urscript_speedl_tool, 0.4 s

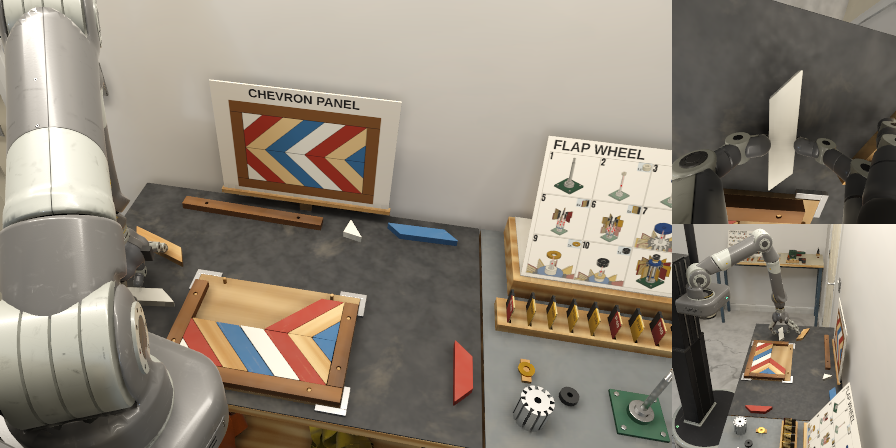R -404 926 755, 0 100 6, 3 -6 100, 27, tips 0 -28 158, 30 120 161, 0 22 160, -30 121 160. Base. Camera 1794, 2 69 73, 100 -3 0

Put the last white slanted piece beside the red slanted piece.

speedl(in_tool([-0.004, 0.002, -0.050, 0.00, 0.00, -0.01]), a=5)
rq_move(235)
set_thumb([0.000, 0.000, 0.000])
set_index([0.000, -0.009, 0.007])
set_middle([0.000, -0.005, 0.000])
set_ring([0.000, -0.017, 0.012])
set_base([0.000, 0.000, 0.000])
